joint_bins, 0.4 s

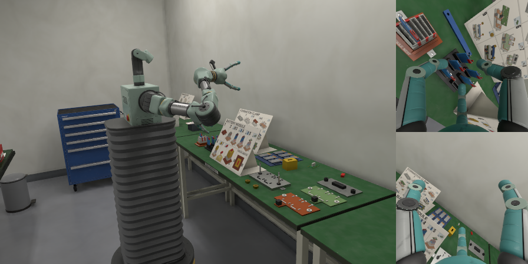R joints 72 66 -34 140 -154 78 -59, 505 -243 1387, 94 32 -7, 33 -94 3, 142, tips 0 -82 147, 71 41 147, -71 41 147. L joints 62 59 -79 108 56 -70 -98, 587 325 953, 64 1 -77, 77 1 64, 63, tips 0 40 146, 34 -19 147, -34 -20 146. Torso joints 457. Base. Camera -335 -1757 1504, 36 90 -24, 92 -39 -6

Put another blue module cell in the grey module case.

128 128 128 128 128 128 128 255 128 128 128 128 128 128 128 128 128 127 124 128 128 126 125 132 114 128 128 128 128 128 128 128 128 128 128 128 128 128
